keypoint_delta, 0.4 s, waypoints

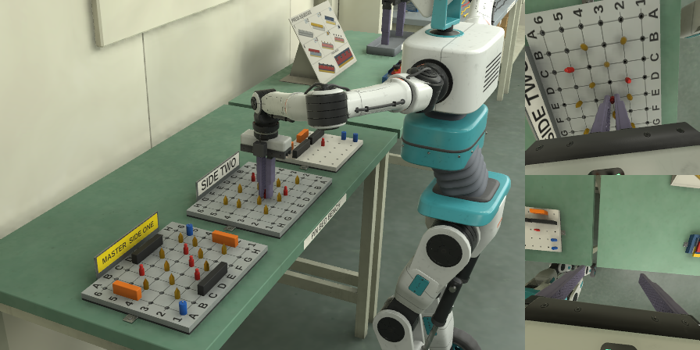R 440 578 2348, 0 100 0, 50 0 87, 128. L 5 839 1688, 0 100 0, 89 0 -45, 10. Base. Camera 856, 0 42 91, 100 1 0

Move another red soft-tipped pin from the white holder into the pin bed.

R500500499 L499501500512499495492500505 B500500500
